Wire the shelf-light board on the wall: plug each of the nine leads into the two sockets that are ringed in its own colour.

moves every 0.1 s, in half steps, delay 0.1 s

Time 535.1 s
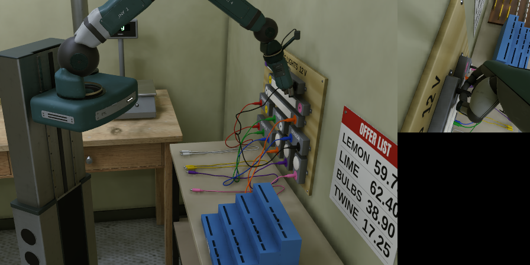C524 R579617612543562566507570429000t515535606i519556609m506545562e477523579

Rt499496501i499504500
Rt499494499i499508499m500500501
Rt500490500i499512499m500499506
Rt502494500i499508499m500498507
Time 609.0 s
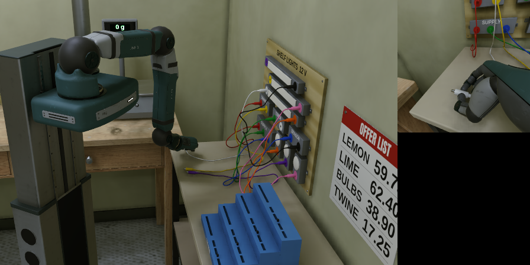C524 R492703674488570571599503514000t517534607i519554610m507545563e469580630

R551424475507532531500t502521486i506476480m500501499
R567428469510542539500
R572430466511548543500
R574428465511550543500
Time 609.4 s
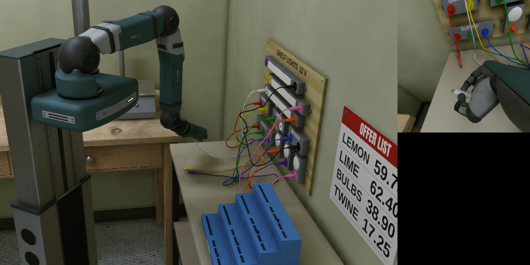C524 R504688669492563578595528487001t517534607i519554610m507545562e473562623

R574428465510550541500
R577428464510552539500
R577428464510552539500
R577428464511554537500
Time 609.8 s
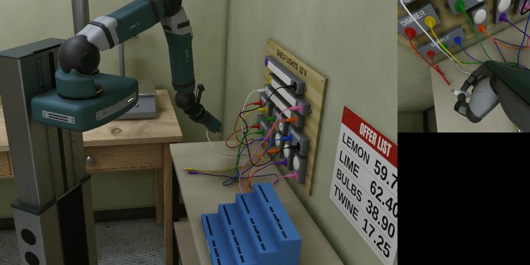C524 R520673663505556583573555459001t517534607i519554610m507545562e475545613

R577428464509554536500
R579430465508554533500
R582440462508550529500
R583452460506546524500
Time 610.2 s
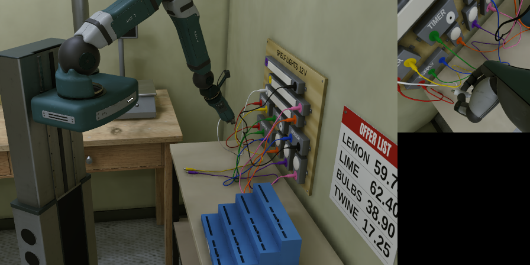C524 R536659656523554581538572442001t517534607i519554610m507545562e475535605

R586472459504536517500
R584490458503528510500
R582506457500520504500
R578512456500514500500
